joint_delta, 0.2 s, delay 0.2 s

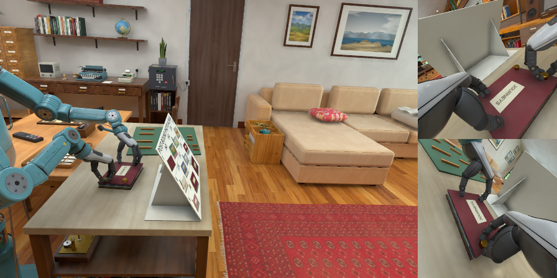R joints 24 24 -53 111 -5 -82 60, 435 -109 839, 5 -1 -100, 100 -7 5, 3, tips 5 36 122, 25 56 124, 2 52 123. L joints 49 2 -36 48 63 -58 -30, 551 -7 842, -21 -27 -94, -66 74 -7, 58, tips 19 -11 124, 21 -83 125, 5 -84 125. Torso joints 359. Base. Camera 293 -1109 1388, 49 79 -36, 86 -51 6

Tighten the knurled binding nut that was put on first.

R492416515452404381612497t513530487i495485494m503488494 L500497501484502504488501t497501500i500500500m499501500 B500500500
